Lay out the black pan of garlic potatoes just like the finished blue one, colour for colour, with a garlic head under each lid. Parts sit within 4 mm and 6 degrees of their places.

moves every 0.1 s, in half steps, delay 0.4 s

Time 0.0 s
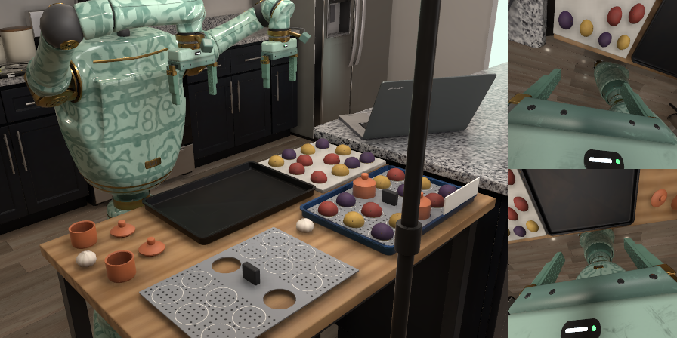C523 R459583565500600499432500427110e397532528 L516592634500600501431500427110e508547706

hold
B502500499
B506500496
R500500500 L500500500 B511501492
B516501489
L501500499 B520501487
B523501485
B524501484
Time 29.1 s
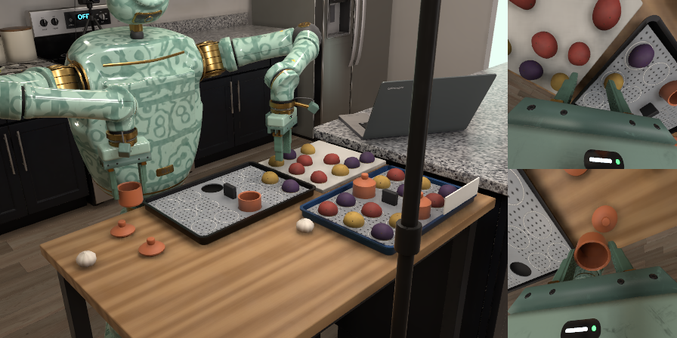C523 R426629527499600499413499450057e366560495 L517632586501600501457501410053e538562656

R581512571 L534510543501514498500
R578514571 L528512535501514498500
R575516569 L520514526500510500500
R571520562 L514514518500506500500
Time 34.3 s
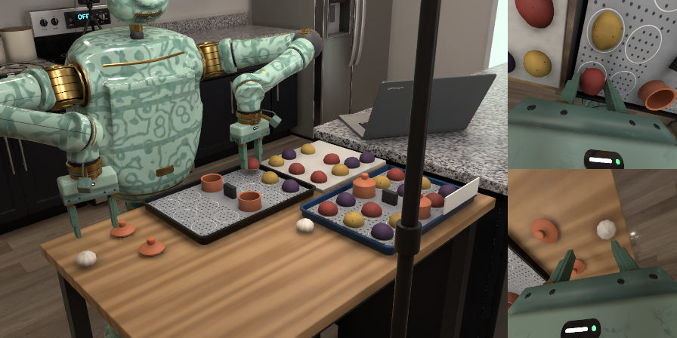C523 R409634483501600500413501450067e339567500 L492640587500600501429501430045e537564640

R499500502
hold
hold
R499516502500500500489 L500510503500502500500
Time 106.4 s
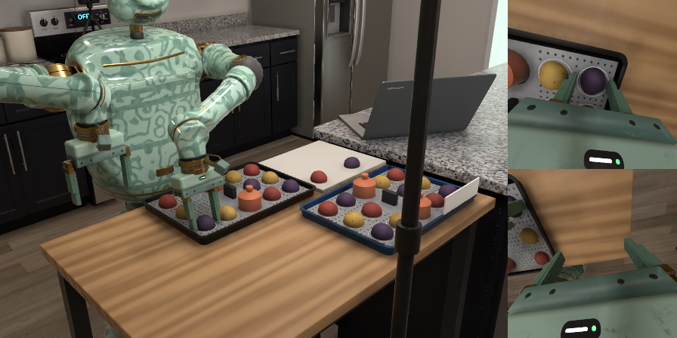C523 R415616497500600500429500430110e343553502 L466644510512598487423501436055e492571580

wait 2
L499494502500504500500
L497492500500508500500
L497494500
L496500502
L496502502
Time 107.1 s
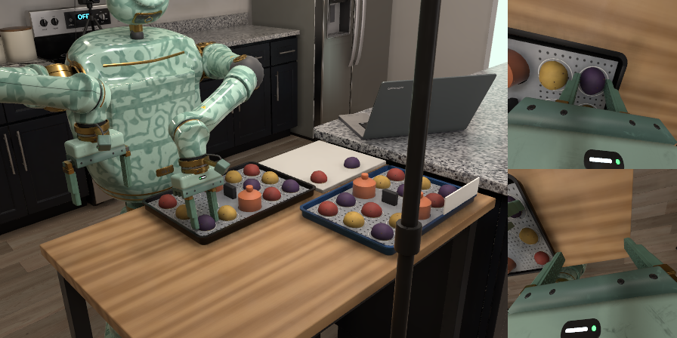C523 R415616497500600500429500430110e343553502 L466644510512598486423500436044e492571580

L499504502
hold
hold
hold
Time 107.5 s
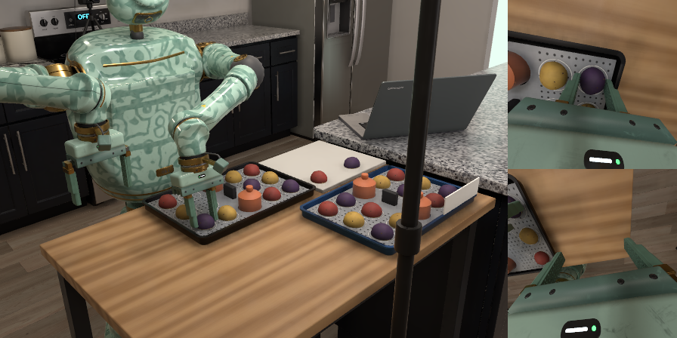C523 R415616497500600500429500430110e343553502 L465644510511598486421500439044e492571580

L499500502500500500510
L499500502500500500508
hold
hold
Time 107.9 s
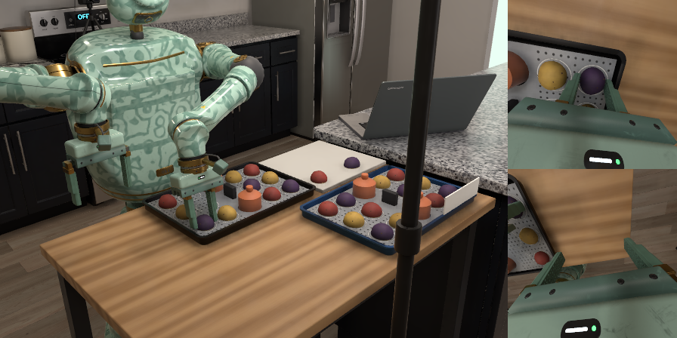C523 R415616497500600500429500430110e343553502 L465644510511598486421500439044e492571580

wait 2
L505476504500500500503
L514452512
L533436529
L553436546504500501500e558444543
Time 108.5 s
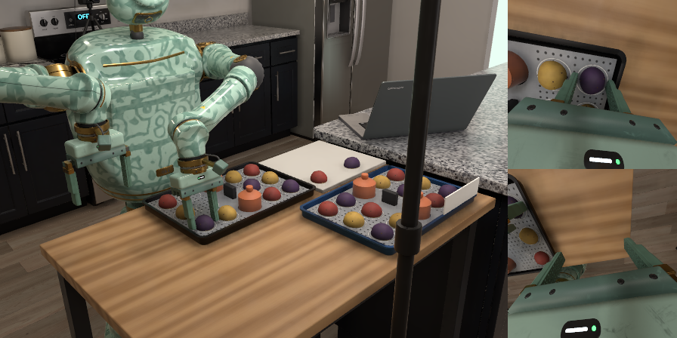C523 R415616497500600500429500430110e343553502 L465644510511598486421500439052e492571580

L569446561506500502500
L578460569505500504500
L583474573505500504500
L587482574507500504500
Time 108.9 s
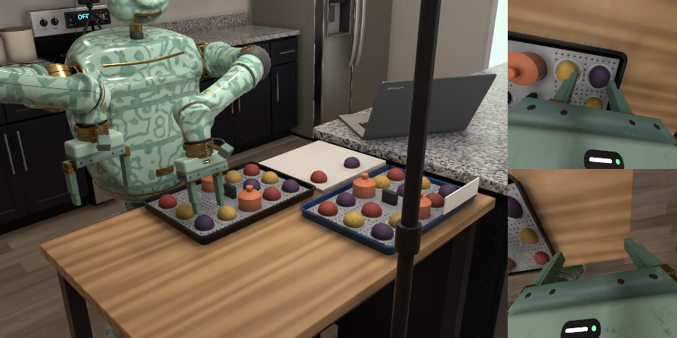C523 R415616497500600500429500430110e343553502 L472633516511598487421501439055e500562585

L588490575507500504500
L586496575506500505500
L586502575505500504500
L587506577506500502500
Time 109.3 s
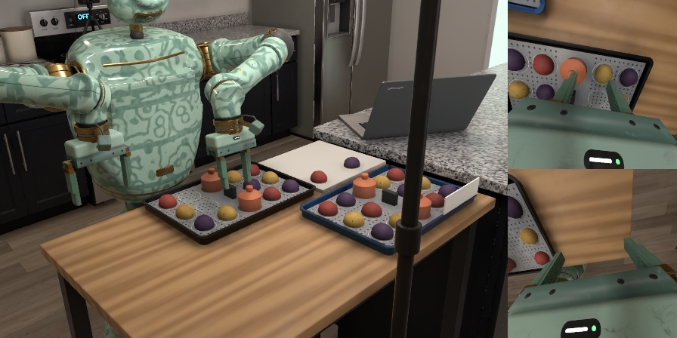C523 R415616497500600500429500430110e343553502 L489626530508599490421500439055e516557600

L587510577507500504500
L586512575507500504500
L585516572506500502500
L583520573506500502500
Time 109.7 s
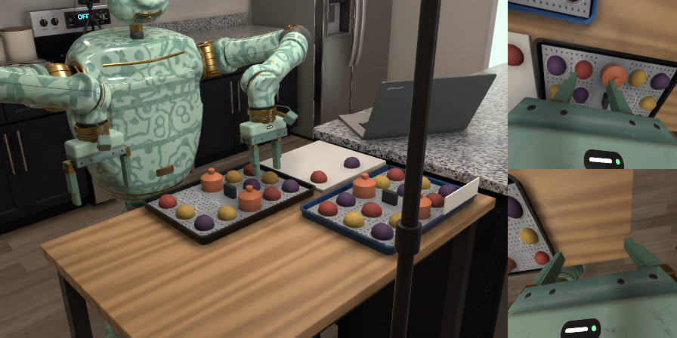C523 R415616497500600500429500430110e343553502 L508626546505600493421500439055e529558617

L580526570506500502500
L574530565
L557532550504500501500
L538530533
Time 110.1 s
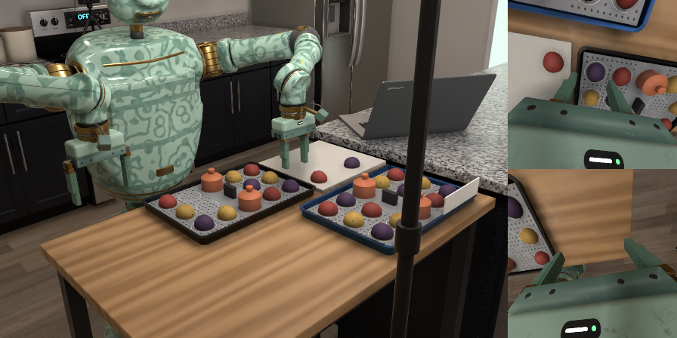C523 R415616497500600500429500430110e343553502 L526630561502600497421500439055e536562634

L518520516
hold
L500500500500498500500
L498498499
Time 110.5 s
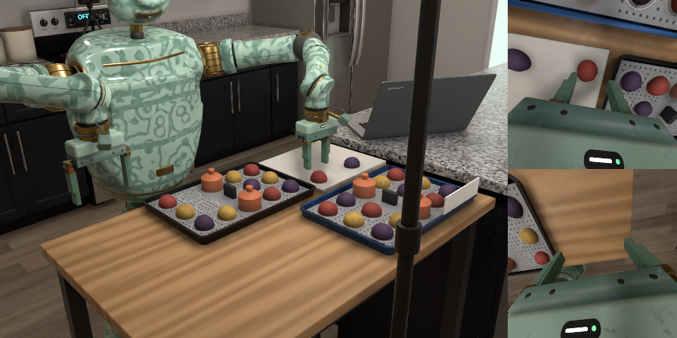C523 R415616497500600500429500430110e343553502 L538636572500600500421500439055e538567644

L498502499
L497518500
L499534502
L500538500
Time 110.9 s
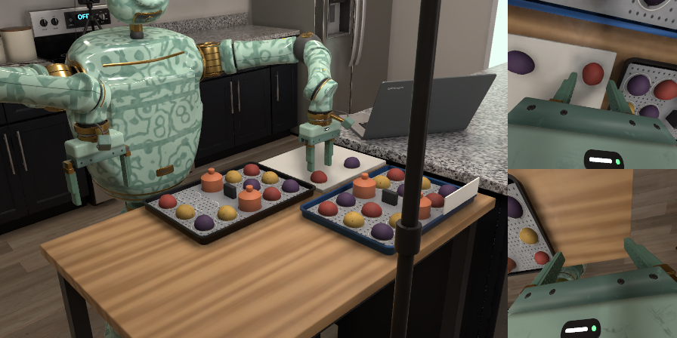C523 R415616497500600500429500430110e343552502 L539637572500600500421500438055e538567644

L500532500
L500518500
L499506502
hold
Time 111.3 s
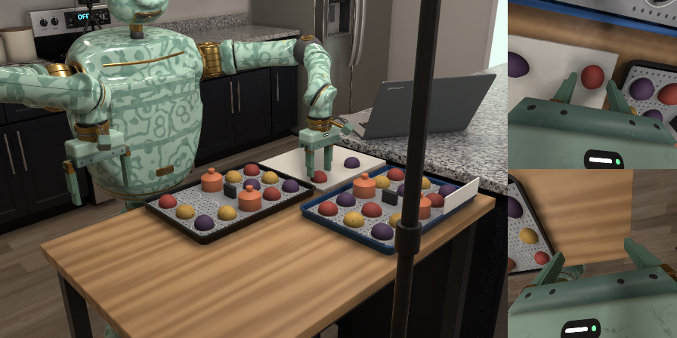C523 R415616497500600500429500430110e343552502 L539643572500600500421500438055e538570643

hold
L500498500500500500487
hold
hold
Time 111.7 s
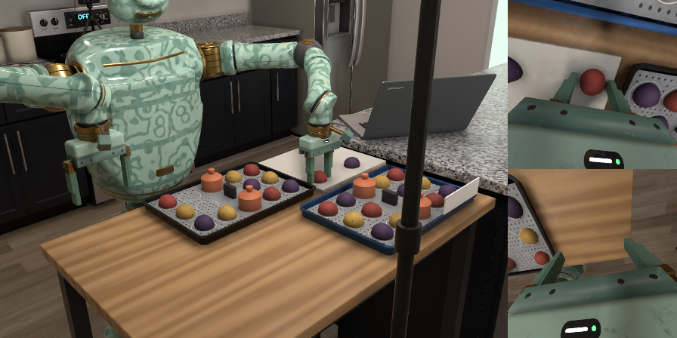C523 R415616497500600500429500430110e343552502 L539646572500600500421500438055e538572643

hold
hold
L499498502500500500497
hold
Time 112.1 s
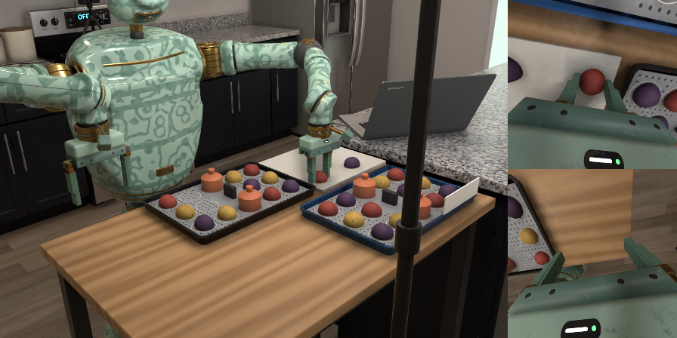C523 R415616497500600500429500430110e343552502 L539646572500600500421500438045e538572643

hold
L493480496
L481458491
L455448479500498500500e494462479
L430452465500494500500
L414458456500492500500
L405464454502492501500
L402472454502494501500
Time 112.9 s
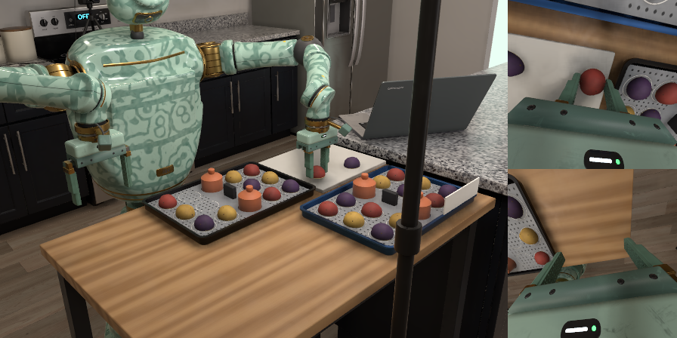C523 R415616497500600500429500430110e343553502 L534639570500600500422500438045e538567641

L401476453500494500500
L399482451499492502500
L402486451499492502500
L402492451499492502500
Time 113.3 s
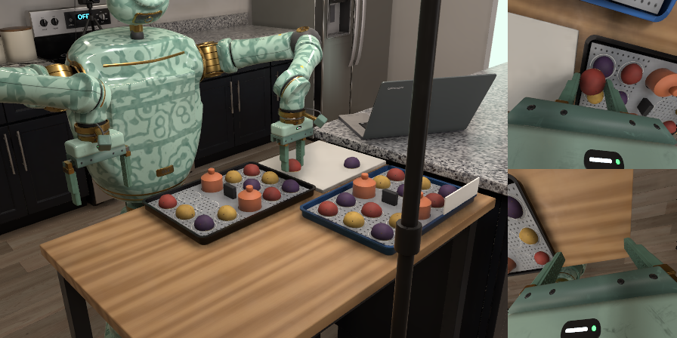C523 R415616497500600500429500430110e343553502 L518632562501600501425501434045e535561632

L401498453500492500500
L401508453500492500500
L403516452499494502500
L412530457499494502500
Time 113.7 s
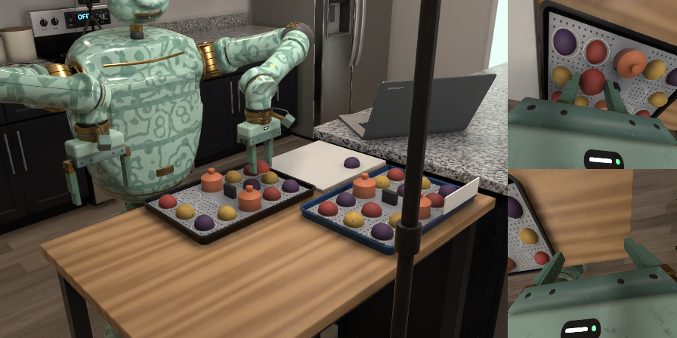C523 R415616497500600500429500430110e343553502 L494629550501600501429501429045e526555613

L427540465499494502500
L449548474
L469550484
L485544492
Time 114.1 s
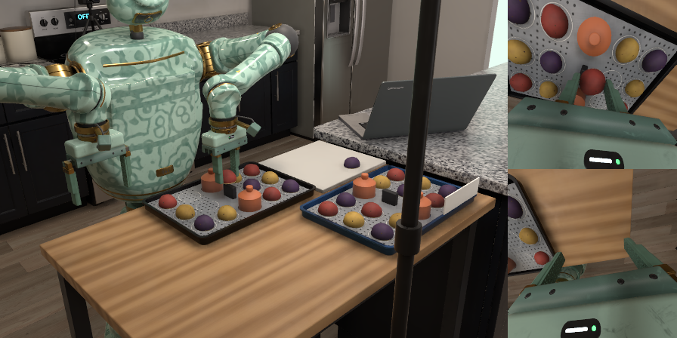C523 R415616497500600500429500430110e343553502 L473632540501600501433501426045e513556597

L494532498
L499516502498498499500
L499504502
hold
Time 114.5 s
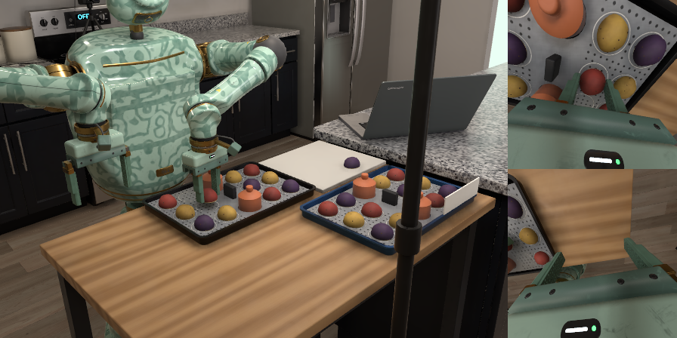C523 R415616497500600500429500430110e343553502 L465643536501600501434501425045e507562590

hold
L502500501500500500507
hold
hold
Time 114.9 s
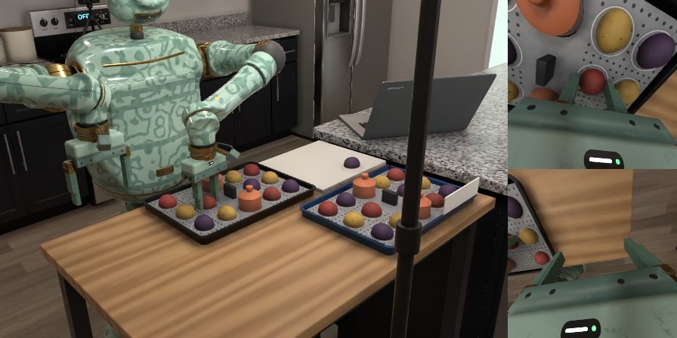C523 R415616497500600500429500430110e343553502 L465645536501600500435501424045e507563589

L500498500
hold
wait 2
L499476502500500500504
L505452504
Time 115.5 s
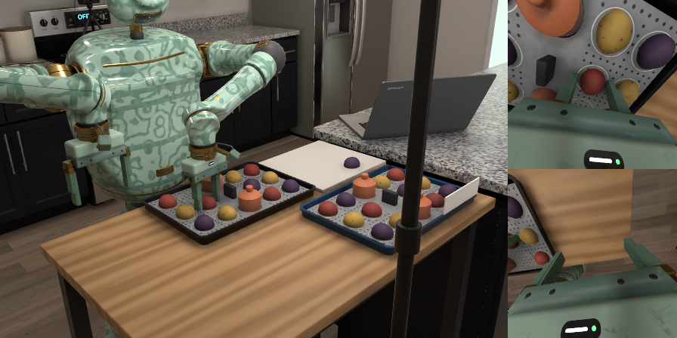C523 R415616497500600500429500430110e343553502 L465645536501600500435501424052e507564590

L525438517500494500500
L550436534500488500500
L574446546502482501500
L589464554502480501500
L595478559500478500500
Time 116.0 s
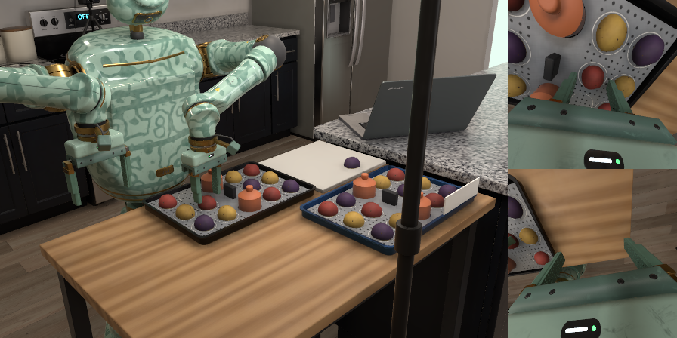C523 R415616497500600500429500430110e343553502 L466638537501600500435501424056e507560591

L596484560500478500500
L596490560503476500500
L597494559503476500500
L597498559501476498500
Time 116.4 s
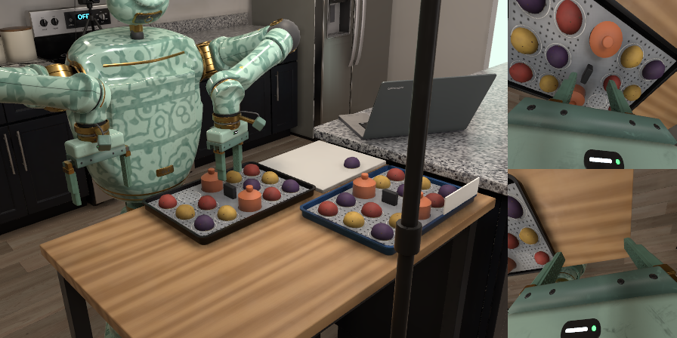C523 R415616497500600500429500430110e343553502 L485628548500600500448500415056e521551608

L596500560501478498500
L596500560500478500500
L595504559500478500500
L595506559501476498500
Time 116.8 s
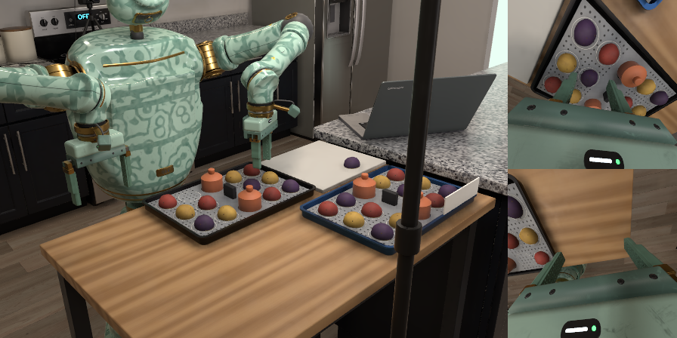C523 R415616497500600500429500430110e343553502 L505626560500600500464500407056e530550625

L595508559501476498500
L594508556501478498500
L593510558501478498500
L593514558501478498500
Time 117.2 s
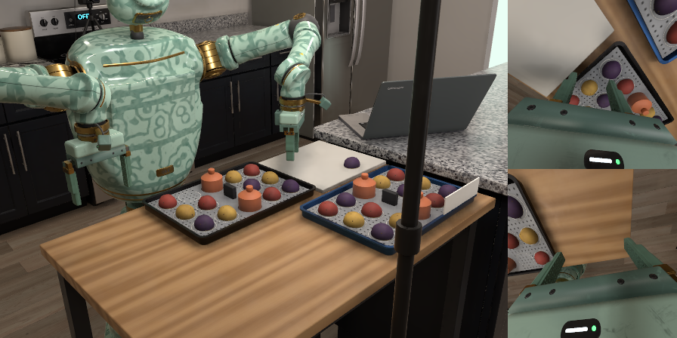C523 R415616497500600500429500430110e343553502 L526627573500600500480500402056e535553642

L593516558500478500500
L590520555500478500500
L583524551501480498500
L564528540501484498500
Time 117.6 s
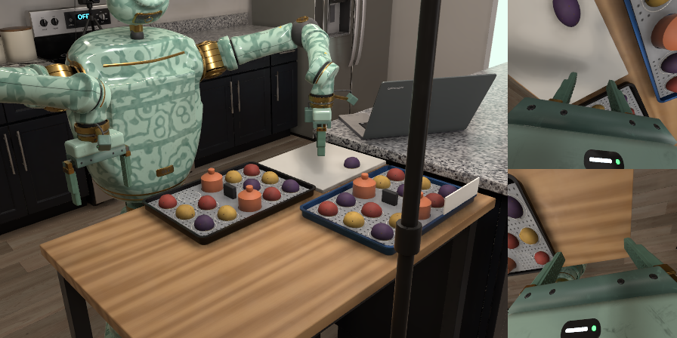C523 R415616497500600500429500430110e343553502 L544629583500600500494500400056e537557652

L543528527501490498500
L521518513
hold
L500498500
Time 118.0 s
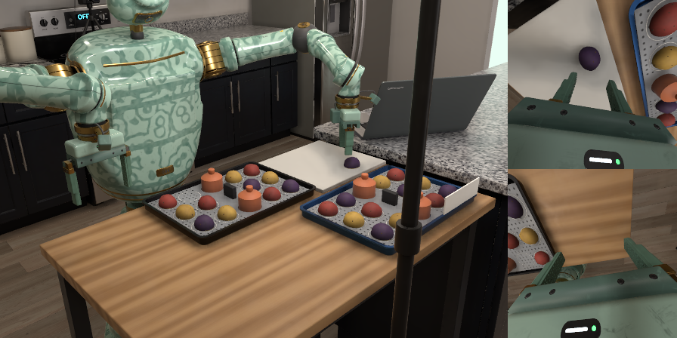C523 R415616497500600500429500430110e343553502 L564635595499600501511501401056e538563661

hold
L500502500
L500518500
L499536502498500499500
L499540502
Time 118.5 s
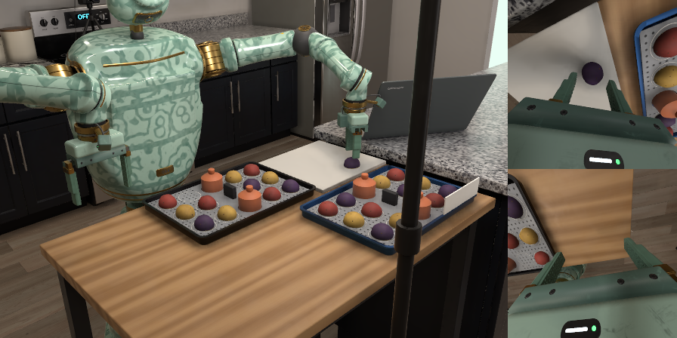C523 R415616497500600500429500430110e343553502 L566637596500600501512501401056e538564661

L500532500
L498518499e501502493
Le500498497
hold
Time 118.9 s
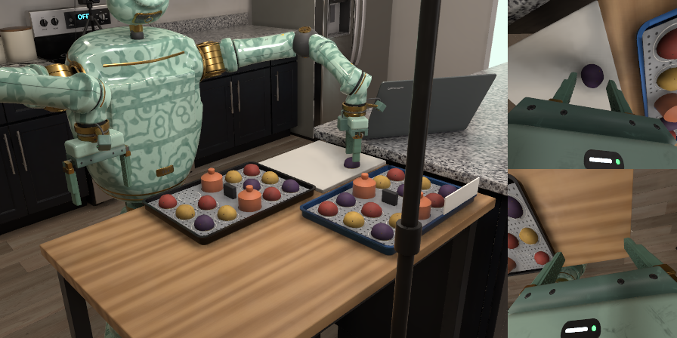C523 R415616497500600500429500430110e343553502 L566642596500600500512500401056e538567660

hold
L500500500500500500487
hold
L499498502
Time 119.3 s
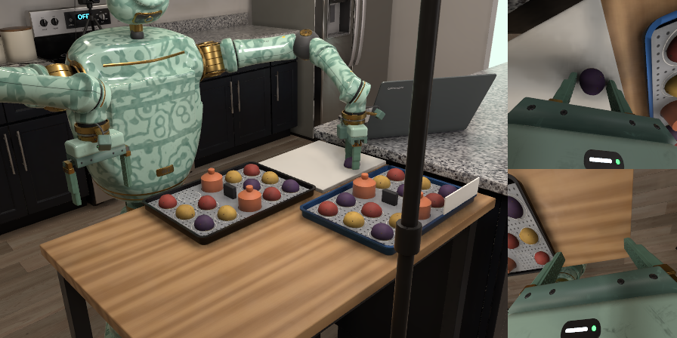C523 R415616497500600500429500430110e343552502 L566646596501600500512500401056e538567659

hold
hold
hold
L480492493500508500500
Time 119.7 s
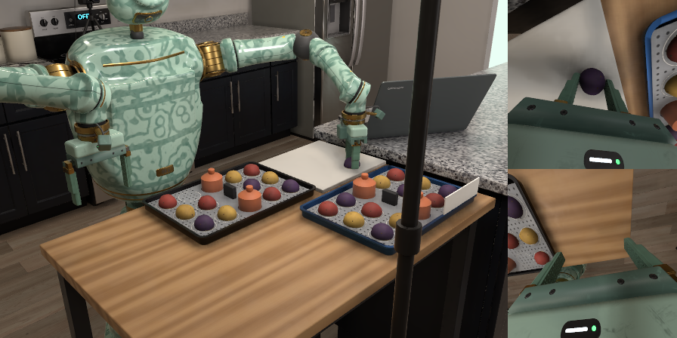C523 R415616497500600500429500430110e343552502 L566646596500600500512500401046e538567659

L456484483500516500500
L432476472500526500500
L414470464500532500500
L405468462500536500500
L404468461500538503500e498474475
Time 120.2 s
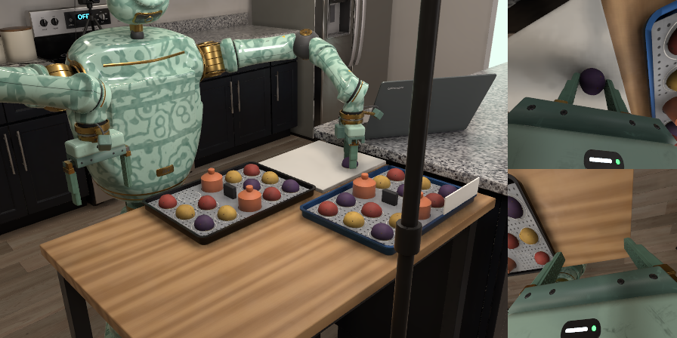C523 R415616497500600500429500430110e343552502 L562644595501600500507500400046e538566660

L401468461500538503500e498474463
L400470460500538500500e497474460
L400472460500538500500e494474452
L401472461499538502500
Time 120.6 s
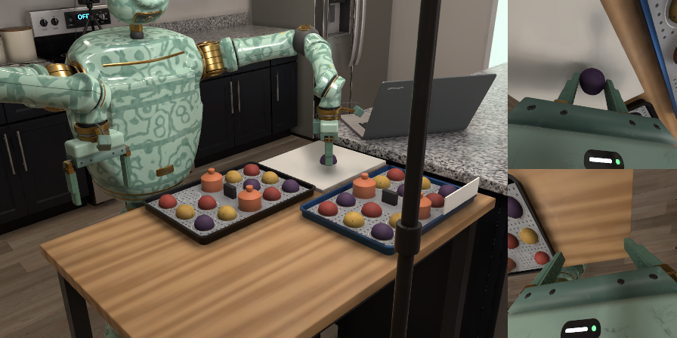C523 R415616497500600500429500430110e343553502 L543638587501600500481500402046e538562657

L401474461500538503500
L402474460502538501500
L401476458500538500500
L400478460499538502500
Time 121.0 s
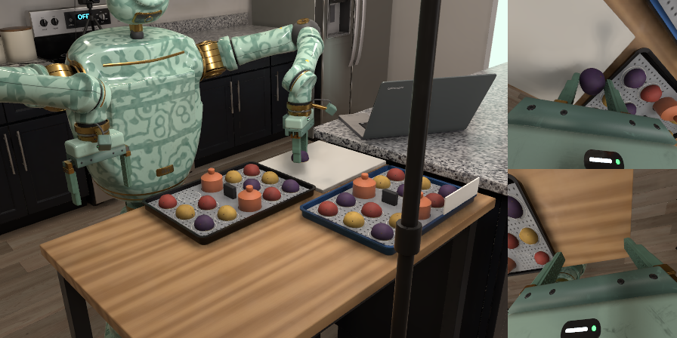C523 R415616497500600500429500430110e343552502 L522632579501600500454501411046e537556647

L401480461499538502500
L403482462500538500500
L402486460500538500500
L402488460499538502500
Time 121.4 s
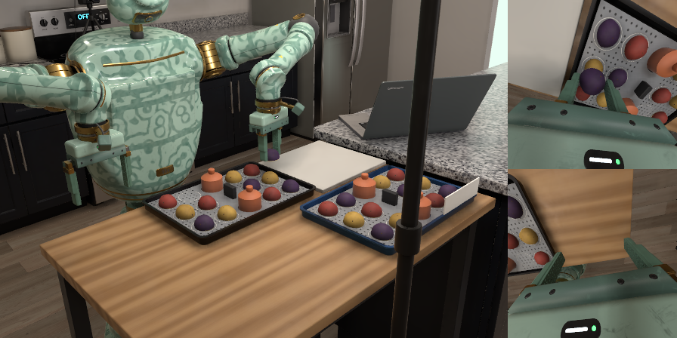C523 R415616497500600500429500430110e343552502 L501627570501600501431501428046e533551632

L402494460499538502500
L401500461499538502500
L401512461500536500500
L408524462500536500500
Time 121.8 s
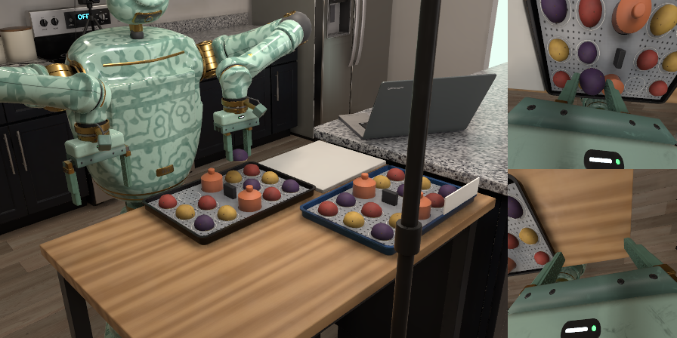C523 R415616497500600500429500430110e343552502 L482624563501600501415502447046e527549619

L427546471499528502500
L452564479499518502500
L478568491499510502500
L494560498e501552487
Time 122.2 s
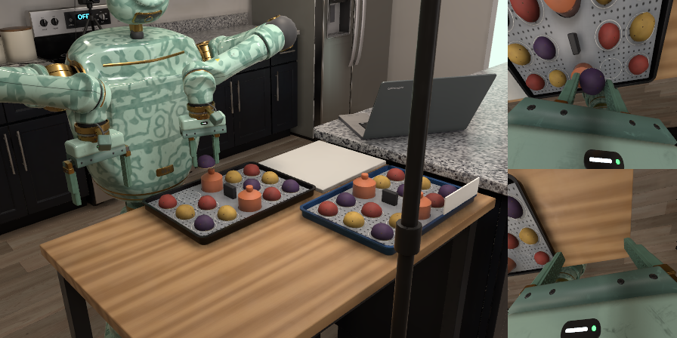C523 R415616497500600500429500430110e343552502 L459627554502600501403502476046e512551598

L503548500
L503534500
L502518501
hold
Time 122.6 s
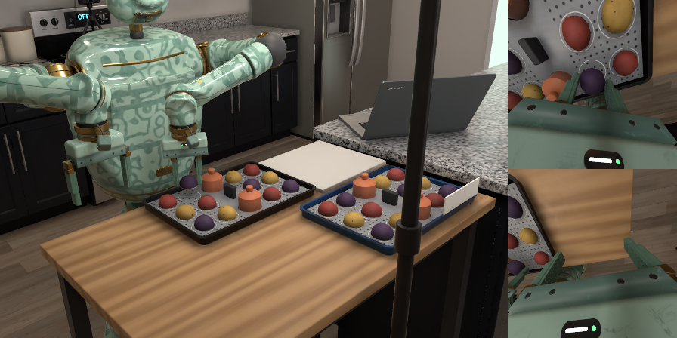C523 R415616497500600500429500430110e343552502 L452640551501600500401501485046e508562591

hold
hold
L500498500500500500510
L500498500500500500507
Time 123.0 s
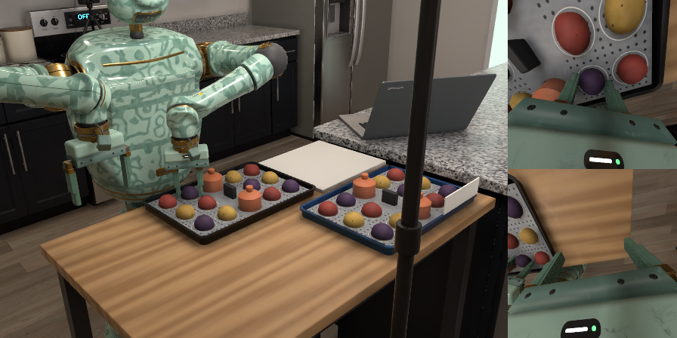C523 R415616497500600500429500430110e343552502 L452645551501600500401501485046e508565590

hold
hold
hold
hold
L499478502500500500522
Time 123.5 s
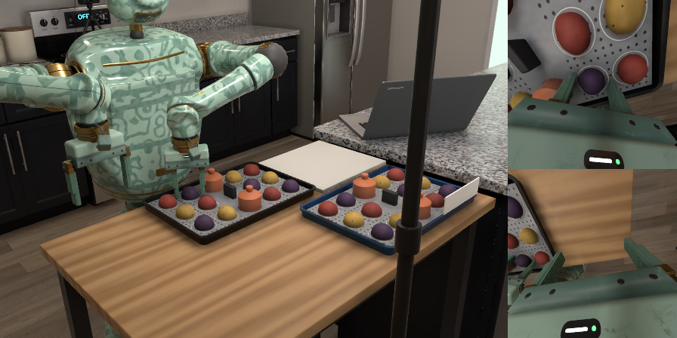C523 R415616497500600500429500430110e343552502 L453645551501600500401501485053e508565590

L499454502
L503430503
L513420509
L543436524500498500500
L573460538
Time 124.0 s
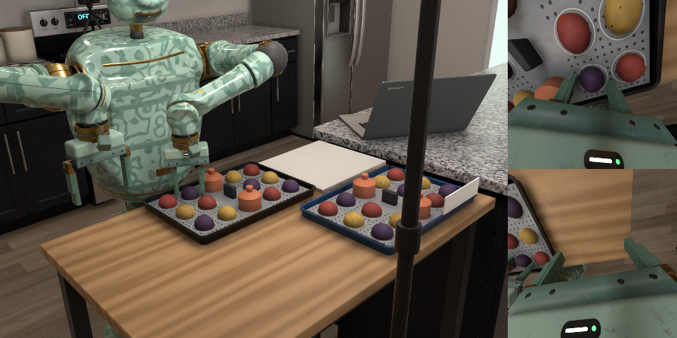C523 R415616497500600500429500430110e343552502 L452640551501600500401501485075e508562591

L589472547
L591474548501498498500
L590474549
L590474549501498498500
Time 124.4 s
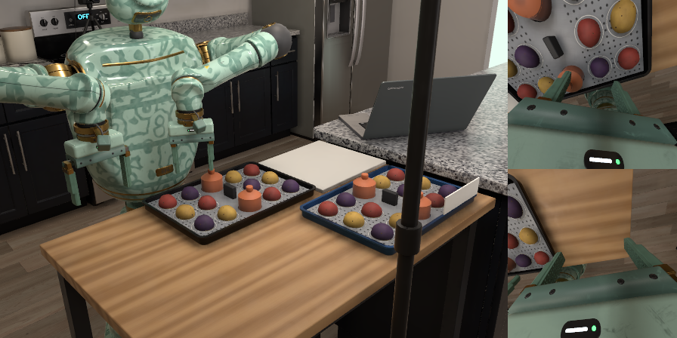C523 R415616497500600500429500430110e343552502 L461627555501600500401501484075e515553600

L592476549
L591478548503498500500
L591478548
L590478549501498498500
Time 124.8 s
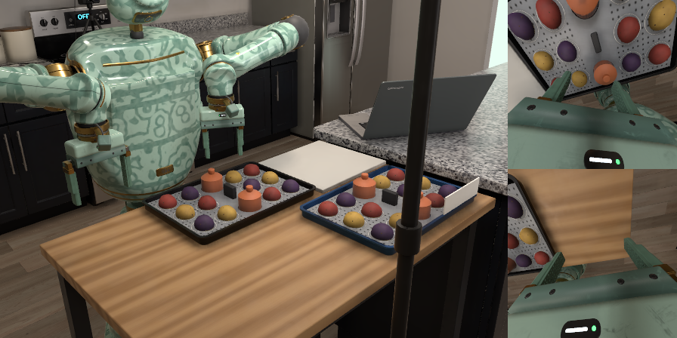C523 R415616497500600500429500430110e343552502 L480621565501600500401501483075e527550619

L588482548
L584486544501498498500
L567494535
L548502527
